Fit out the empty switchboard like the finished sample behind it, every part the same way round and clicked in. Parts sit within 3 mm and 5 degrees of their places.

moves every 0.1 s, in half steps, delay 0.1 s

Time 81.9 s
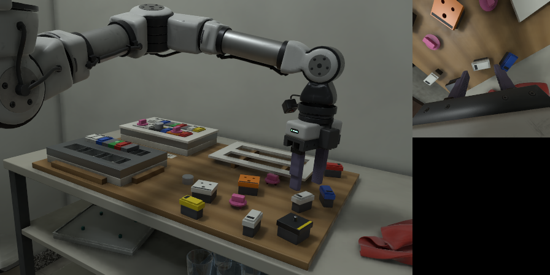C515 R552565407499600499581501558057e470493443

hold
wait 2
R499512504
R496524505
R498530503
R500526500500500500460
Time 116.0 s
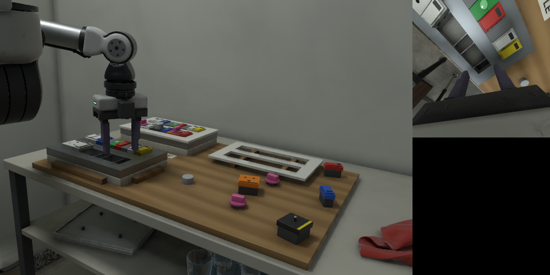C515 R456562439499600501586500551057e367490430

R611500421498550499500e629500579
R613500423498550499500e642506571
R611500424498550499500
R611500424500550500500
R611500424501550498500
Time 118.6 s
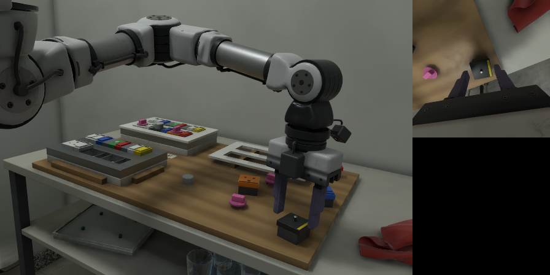C515 R541570382499600500570501428057e474498441

R501508498498502499460
R500502500500500500460
R500502500502500501460
R500502500500500500490
R500502500500500500490
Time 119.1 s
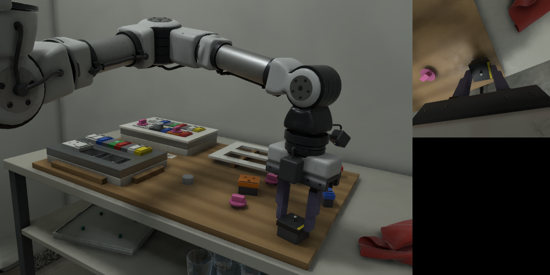C515 R541571382500600500570500428044e474499441

R500502500500500500490
hold
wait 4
R500486500
R499466502
R492436507500496500500
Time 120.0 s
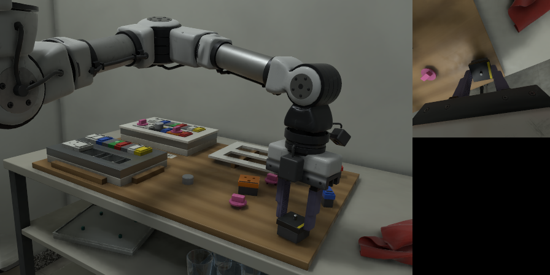C515 R541569382500600500570500428044e474499441

R480418513500490500500
R453434532500476500500e442466523
R424464553500464500500e411480540
R399490569500454500500
R389498576500448500500
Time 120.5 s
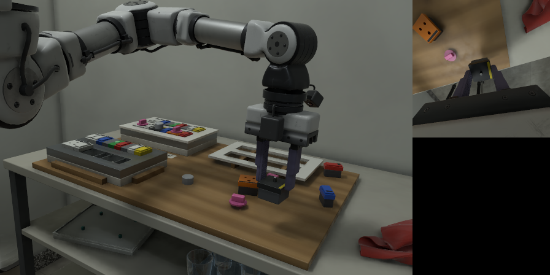C515 R529555389500600500582500443044e463491446

R385500578500444503500
R385500578500444503500
R385500578500444500500
R383500579500444500500e335498494
R383500579499444502500e336502480
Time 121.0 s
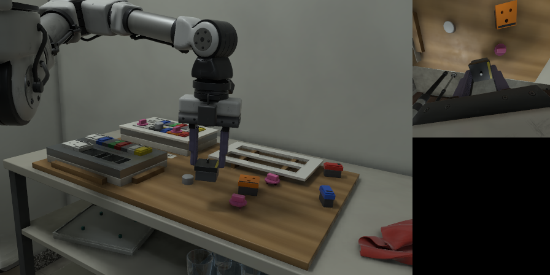C515 R497555411501600500600499493044e416487452

R385502578499444502500e338504464
R385500578502444501500e343504448
R385500578502444501500
R386500579500444503500
R386500579499444502500
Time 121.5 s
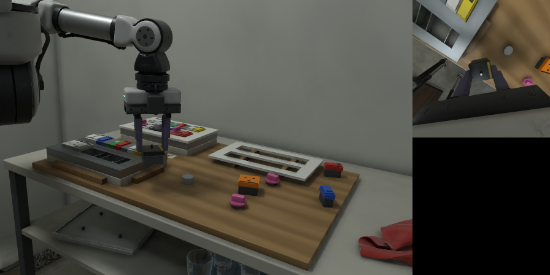C515 R470555429500600500593500537044e384488442

R386500579500446500500
R386500579500446500500
R389500576502446501500e425510420
R398500570500450503500
R424500553502462501500
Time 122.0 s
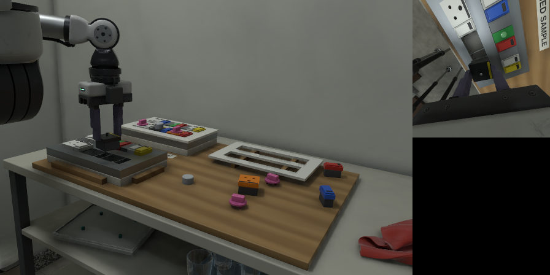C515 R441555448500600500565500576044e357490419

R450500535502476501500
R478506516
R492510507
R500508500500500500500
hold
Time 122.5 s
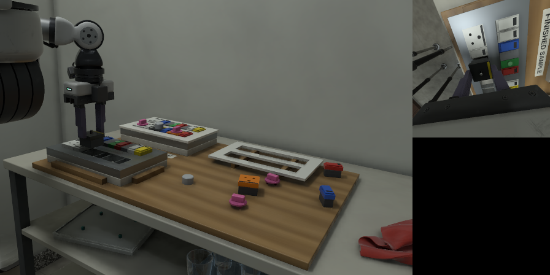C515 R432557454500600500553500585044e352491412

hold
hold
R502510501
R503518502
R503524502
R503526500
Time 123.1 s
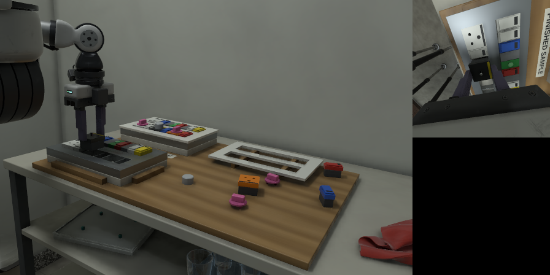C515 R432559454500600500553500585044e352493413

R501528498
R500528500
R500528500
R500532500
R500528500
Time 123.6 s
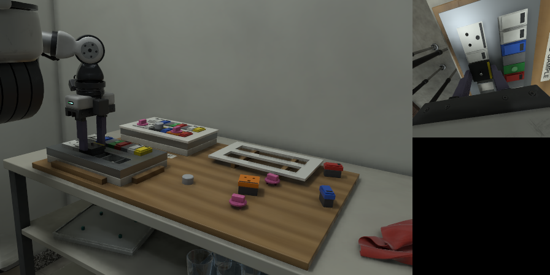C515 R432565454500600500553500585044e352495414

R500530500
hold
hold
R500512500497498500510
R501502498
R501500498
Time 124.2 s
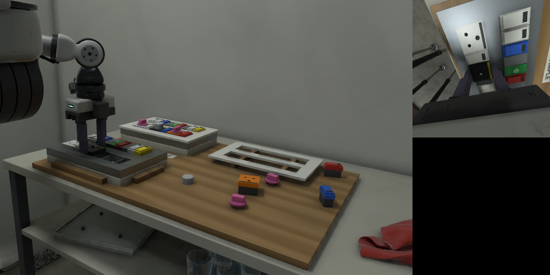C515 R432566454500600500553500585044e352495414

hold
hold
R500500500500500500500
hold
hold
R503486500500502500500
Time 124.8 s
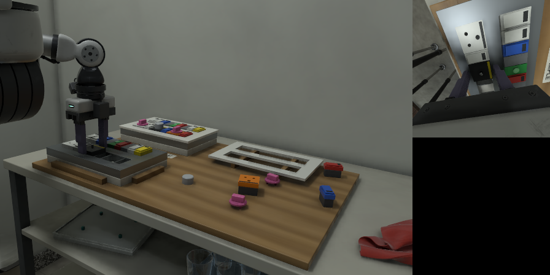C515 R432566454500600500553500585054e352495414

R512474497500508500503
R540474488500522500500
R570486478500540500500
R602496470500558500500e563508579
R621500464500570500500
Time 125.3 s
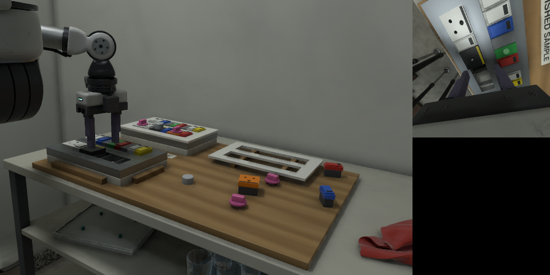C515 R442562451500600500569500573057e356493419

R631500462500574500500
R632498460498576499500
R632500460498576499500
R632502460498576499500
R633502461501574498500
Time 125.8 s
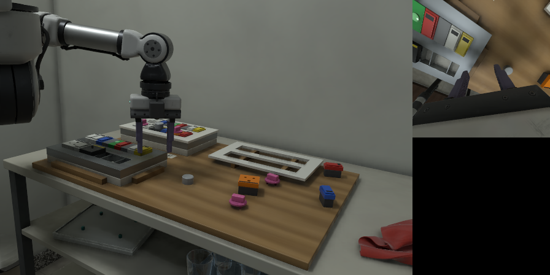C515 R479562441499600500600501508057e389495446

R633500461501574498500e641514550
R632500460500576500500e645518538
R632500460498576499500e642522526
R632500460500576497500
R631500462501576498500
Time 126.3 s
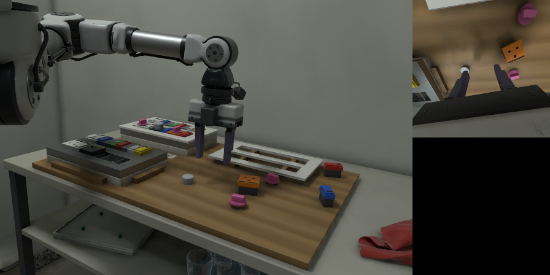C515 R509562432499600500587500450057e419498455

R633500461501576498500
R633500461500574500500
R633500461498574499500
R632500463500574497500
R626500464500574497500
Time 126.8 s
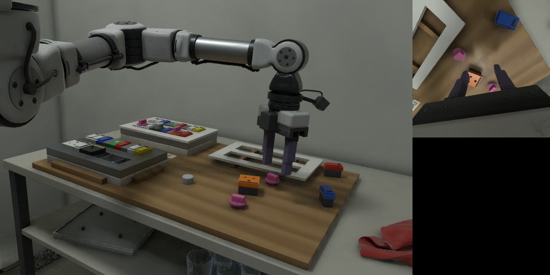C515 R543562422499600500537500407057e455501451

R617500466501568498500
R590504476501550498500
R557510486501532498500
R525514497
R509516502500504497500
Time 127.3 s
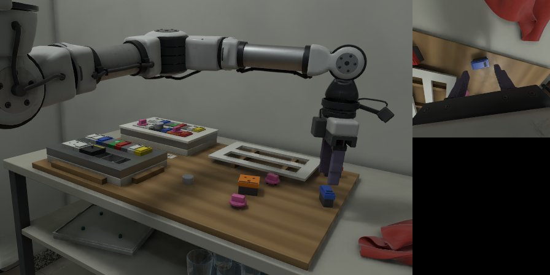C515 R566563415499600500493500400057e479505439

R502512501
R499506502500500500500
hold
hold
R499512502
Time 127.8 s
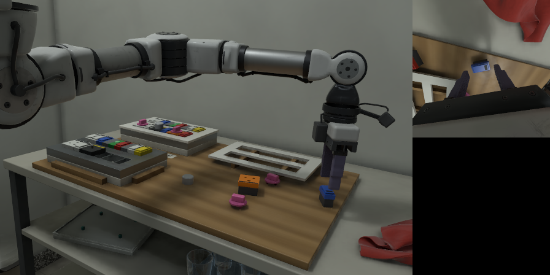C515 R566565415500600500492500400057e479506439

R498524503
R498530503
R500526500500500500460
R500518500500500500460
R500508500500500500460
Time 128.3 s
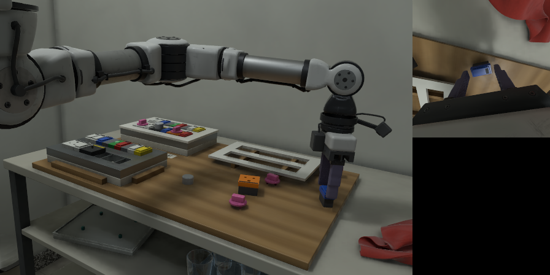C515 R566571416500600500492500400057e479508440

hold
R500500500500500500460
R500500500500500500490
R500500500500500500490
R500500500500500500490
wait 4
R500484500
R500464500
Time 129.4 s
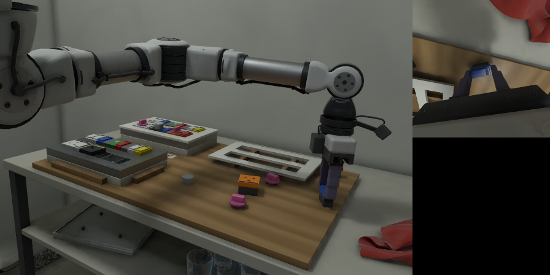C515 R566571416500600500492500400044e479508440

R492434504500496500500
R477420507500486500500
R442434516500466500500
R409464526500446500500e416478547
R383488534500430500500
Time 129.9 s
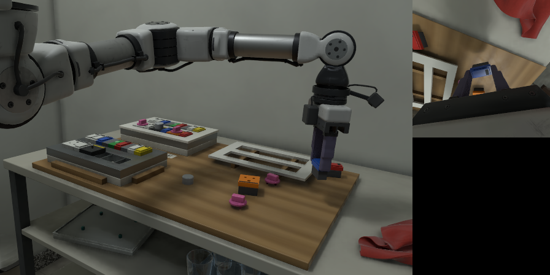C515 R558556418500600501508500400044e474501442

R371498537499422502500
R364502536499418502500
R364502536499416502500
R362500538499416502500
R362500538499418502500
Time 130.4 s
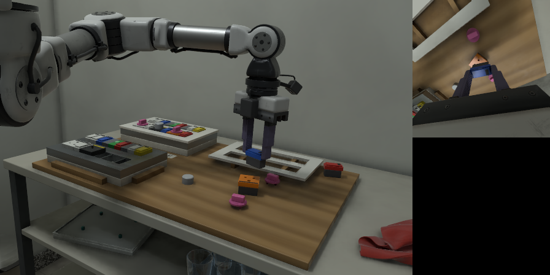C515 R522555428500600500575500434044e435496454

R362500538499418502500e353486498
R364502536500416500500e353488485
R364500536500416500500e352490472
R362500538499418502500
R364500539499418502500
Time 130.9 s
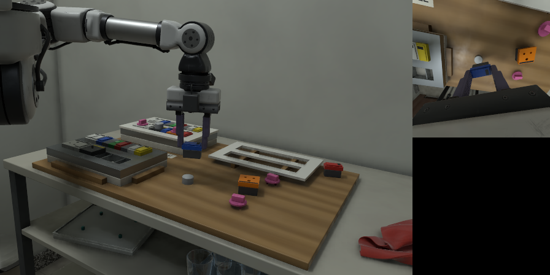C515 R487555437501600500600499500044e397492449

R364502539499418502500
R365502537499418502500
R365500537500418503500
R369500536500420503500
R379500533500426500500e409498405
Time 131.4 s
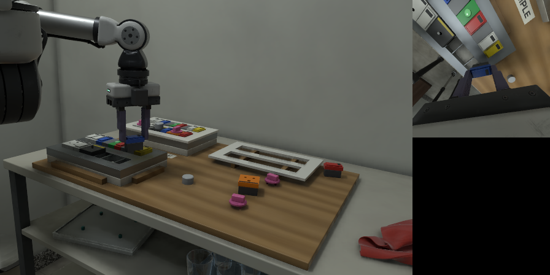C515 R456555445500600500580500561044e370490433

R410500524500446500500e435502427
R442500516500466500500e464504455
R474506508500484503500
R492510504
R499508502
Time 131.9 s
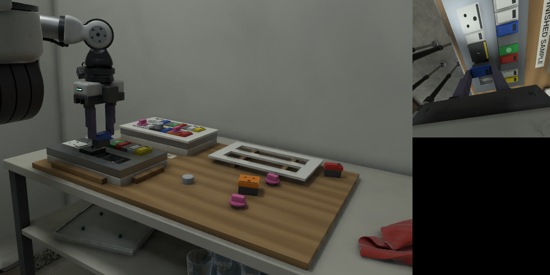C515 R439556449500600500553500585044e355490416

R500504500
hold
hold
R502508501
R503518502
R503526502
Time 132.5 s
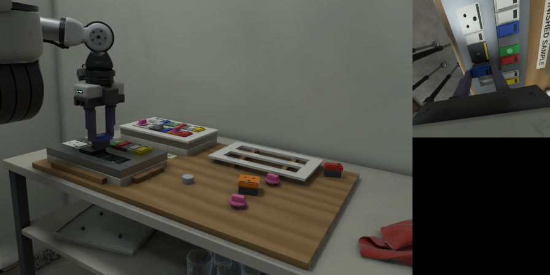C515 R439557450499600500553500585044e355490417

R502528501
R500528500
R500528497
R500530500501500498500
R500530500
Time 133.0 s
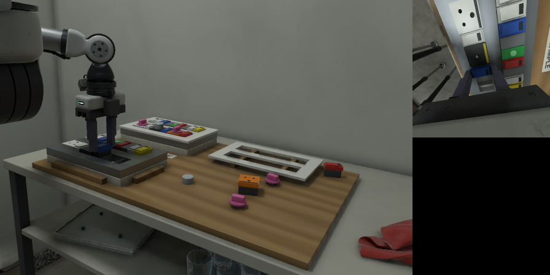C515 R439564450499600500554500584044e356493419

R500526500
R500524500
hold
hold
R500512500499498502510
R500502500
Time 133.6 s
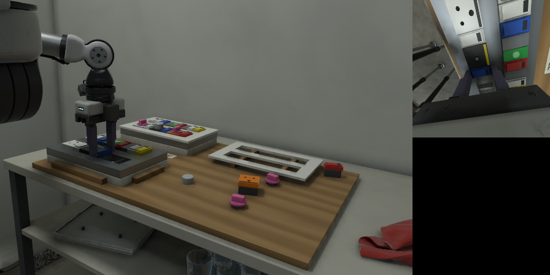C515 R439566450500600500554500584044e356494419

R500500500
R500500500500500500500
hold
hold
hold
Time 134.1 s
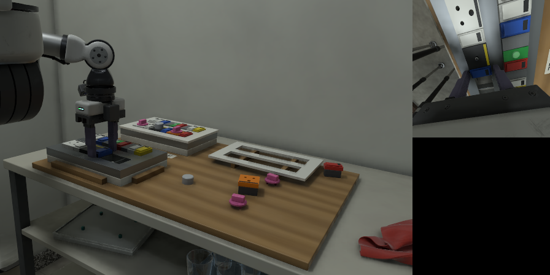C515 R439566450500600500553500585054e356494419

hold
R500486500
R500472500500500500503
R506474499500506500500
R518486496500516500500
R548494487500544500500
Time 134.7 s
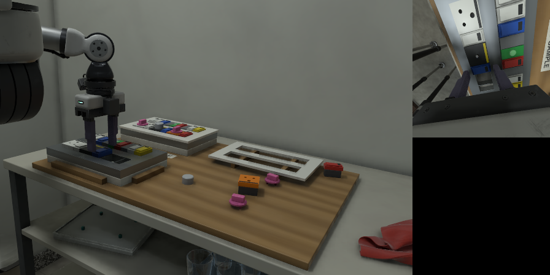C515 R440562450500600500556500583057e356492419

R577498479500570500500
R603500471500592500500e574518585
R614500469500604500500e593522592
R620500466500610500500
R620500466500612500500
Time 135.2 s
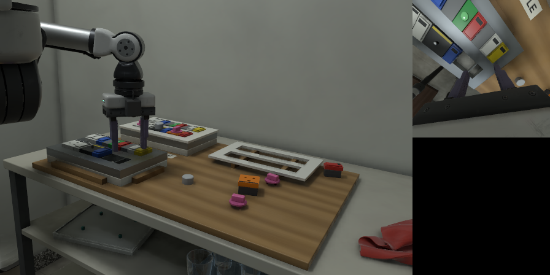C515 R460562444500600500593500536057e370495434

R620502466500612500500
R621500467498610499500
R622500466498610499500
R621500467500610500500
R620502466501612498500e634522525
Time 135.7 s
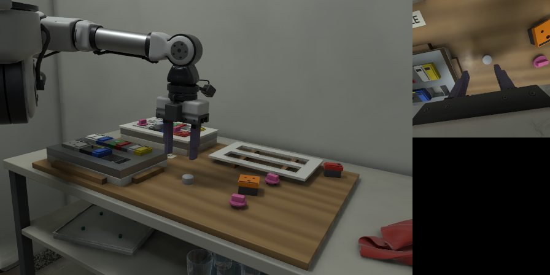C515 R491562436499600500582500442057e402498452

R620500466500610497500e629528516
R616500468498606499500
R606500471500598500500
R578504477501574498500
R549508485500546497500
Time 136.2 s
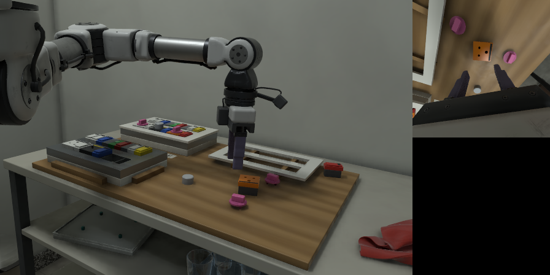C515 R523562427499600500494500400057e439503455

R521514496498522499500
R507518500
hold
R500504500
hold
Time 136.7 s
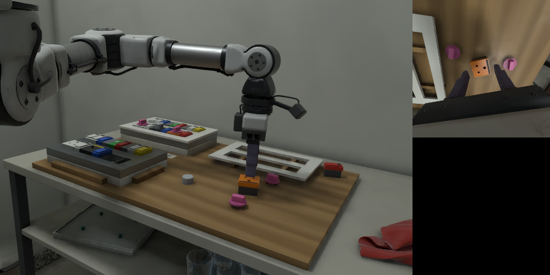C515 R527565426500600500480500402057e442505455

hold
R496512502
R495524504
R495530504
R499528502501500498460
R500518500500500500460
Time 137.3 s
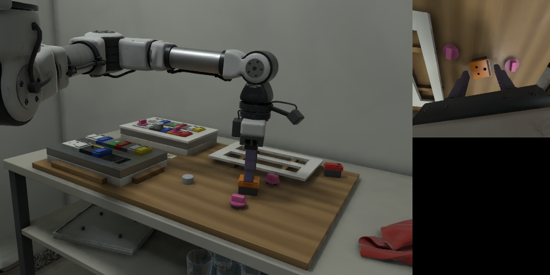C515 R526569427500600500480500402057e441507455

R500508500500500500460
hold
R500502500500500500460
R500500500500500500490
R500500500500500500490
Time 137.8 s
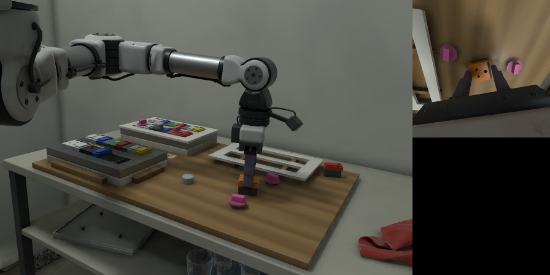C515 R526571427500600500480500402044e441508456

R500500500500500500490
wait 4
R500486500
R500466500
R496436502500496500500
R489418504500490500500
R467434507500466500500
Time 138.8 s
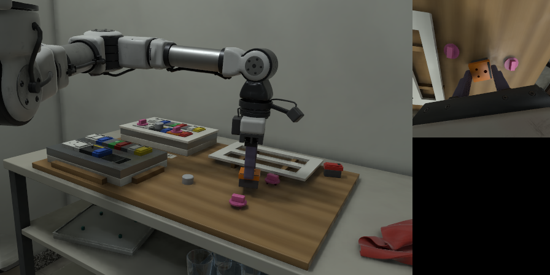C515 R526565427500600500481500402044e440505455

R440464512500440500500
R413488521500414500500
R396496526500398500500e391482497
R386500526499388502500e379484490
R386502526499386502500e379480480
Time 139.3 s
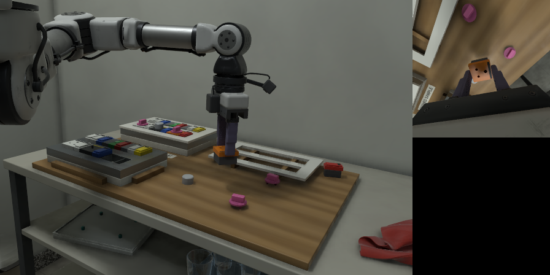C515 R507555431501600500546500411044e416497454

R388500527499386502500e376478470
R386500526500386503500e378478462
R386500526502386501500
R385500528502386501500
R386500526500386500500
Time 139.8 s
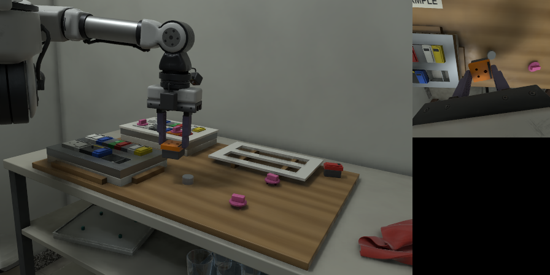C515 R481555437500600500598500481044e391492446

R388500527499386502500
R392500525499390502500
R400500524500398500500
R425500518500424500500e440492436
R453500512500450500500
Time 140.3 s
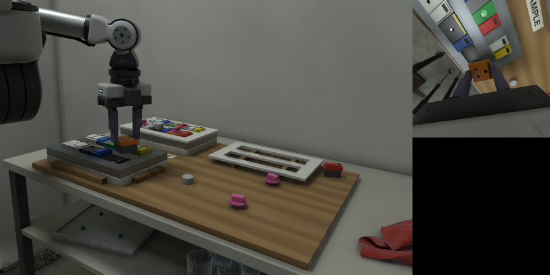C515 R453555444500600500571500570044e365486426

R478506506499476502500
R492510501
R500508500
hold
hold
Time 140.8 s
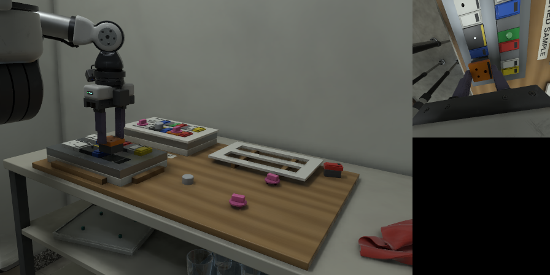C515 R446557445500600499553500585044e360486421

R500500500
R500502500
R502508501
R503516502
R503524502
R502530501
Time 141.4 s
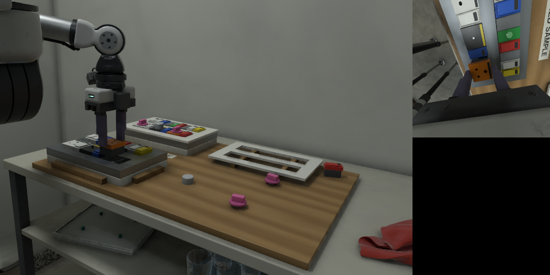C515 R447560445500600499553501585044e361487422

R501530498
R500530500
R500530500
R503532500
R503528500
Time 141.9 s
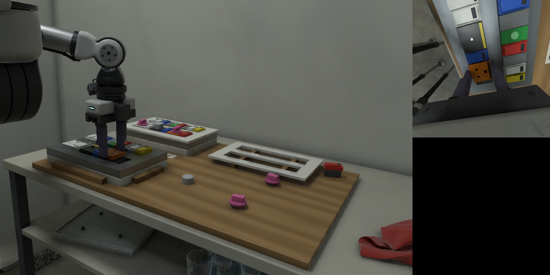C515 R446565445500600500553500585044e361489423

R503528500
hold
hold
R503512500500500500510
R503502500
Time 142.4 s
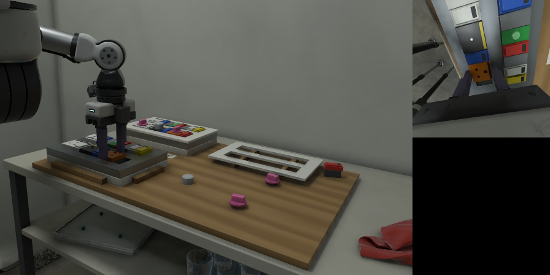C515 R446566445499600500553500585044e361489424

R503500500
hold
hold
hold
hold
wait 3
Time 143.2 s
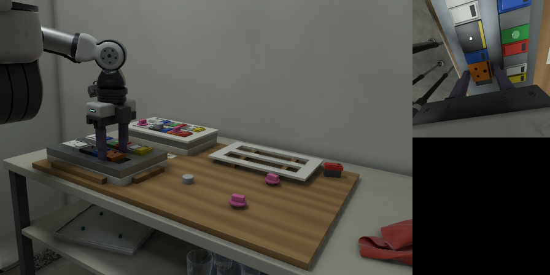C515 R447566445500600500553500585054e361489424

R497500500
hold
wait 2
R500486500
R502472501500502500500
R510474503500504500500
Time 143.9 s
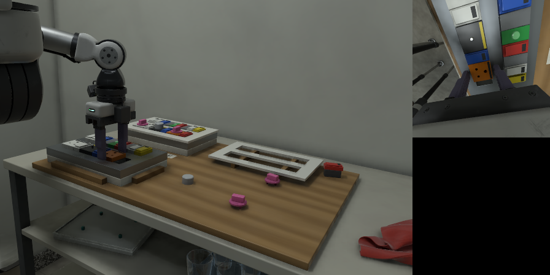C515 R446565445499600500553500585054e361489423

R526486505500508500500
R561496512498516499500
R595500518500528500500
R623502524500536500500e610514593
R634500525500538500500
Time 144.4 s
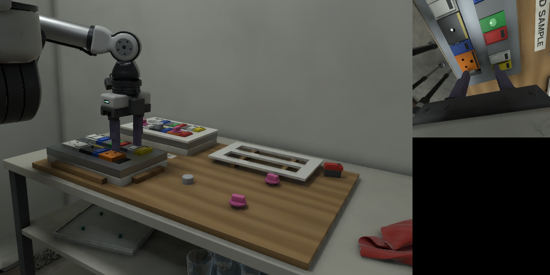C515 R458562448500600500563500578054e370487432

R640500525501540498500
R640500525501540498500
R642500526501540498500
R640500527500540500500
R640500527500542500500
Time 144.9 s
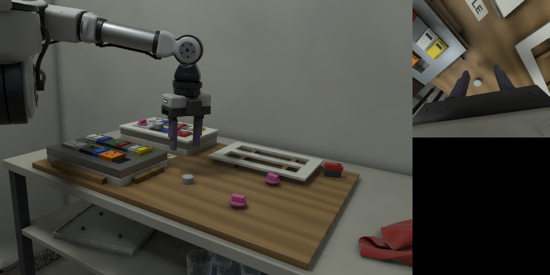C515 R493562454499600500585501552054e404491451

R642500526501542498500
R642500526501540498500
R640502527501540498500
R642500529501540498500
R642500529501540498500
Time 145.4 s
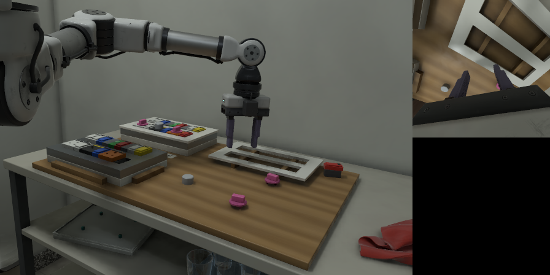C515 R532562462499600499599501515054e447498453

R638500528501540498500
R626502526501538498500
R597504522501528498500
R565508514501518498500
R530512510
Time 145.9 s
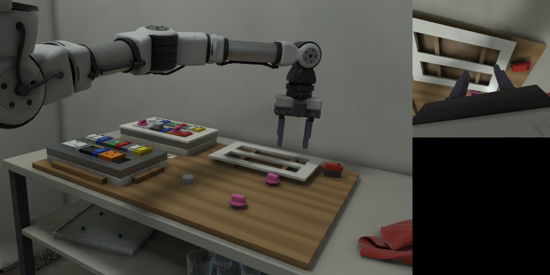C515 R562562467499600499599501485054e478505440

R510516507
R499514504501500498500
hold
hold
hold
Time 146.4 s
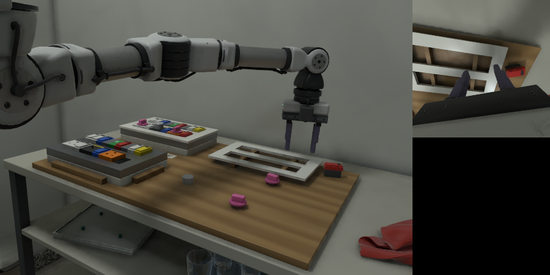C515 R564565468500600500598500482054e479506439

hold
B500495500
B502486500
B503476500
B504469500
B505465499
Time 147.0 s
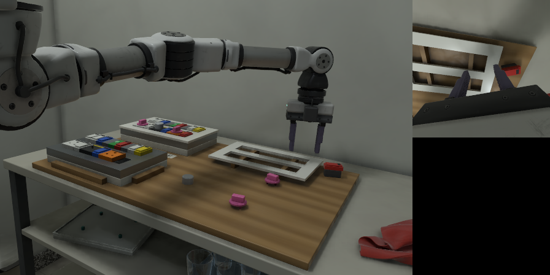C515 R568565466500600500598500482054e483506437

B505465499
B504468500
B503474500
B502483500
hold
